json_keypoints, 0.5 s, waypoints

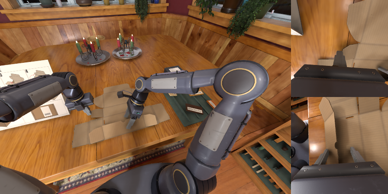R 369 -23 799, -15 48 -86, 99 0 -17, 72. L 476 171 808, 0 -6 -100, 2 -100 6, 0. Base. Head -17 46. Camera 47 -23 1298, 66 -20 -72, -29 -96 0
{"right": {"points": [386.5, -80.6, 902.5, 323.8, -22.8, 806.4, 414.0, -22.9, 791.1]}, "left": {"points": [475.9, 178.4, 927.5, 475.9, 161.0, 808.4, 475.6, 181.0, 807.1]}, "base": [0.0, 0.0, 0.000], "head": [-0.298, 0.804]}

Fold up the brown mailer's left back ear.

{"right": {"points": [385.3, -79.2, 892.1, 325.7, -22.4, 793.8, 415.3, -22.4, 781.1]}, "left": {"points": [476.0, 148.9, 948.6, 476.7, 102.2, 834.7, 475.9, 156.5, 825.7]}, "head": [-0.295, 0.804]}
